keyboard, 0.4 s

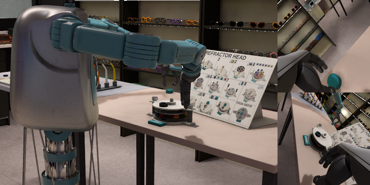R 167 350 1467, 0 100 0, 8 0 100, 32, tips 15 23 125, 24 70 126, 6 70 125. L 167 430 2255, 0 100 0, -80 0 -60, 49, tips 15 -15 124, 24 -79 125, 7 -79 125. Base. Camera 1340, 0 21 98, 100 0 0

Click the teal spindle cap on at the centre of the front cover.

L> f28 x10 thumb 0 -5 0 index 0 5 0 middle 0 5 0
